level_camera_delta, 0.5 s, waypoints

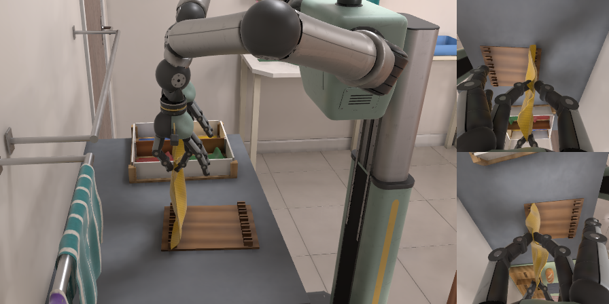R -125 546 1239, -2 100 -9, 100 2 5, 0, tips 0 -9 145, 23 89 140, 0 5 148, -23 89 140. L -116 552 1046, -2 100 8, -100 -2 -4, 0, tips 0 11 146, 23 -78 145, 0 -6 149, -23 -79 145. Base. Camera 800, 1 44 90, 100 -3 0

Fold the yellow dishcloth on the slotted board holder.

R524526504502500506500t500511495i500502499m500483491r500500500 L526525502498500505500t500488495i500500500m500519491r500500500 B500500500
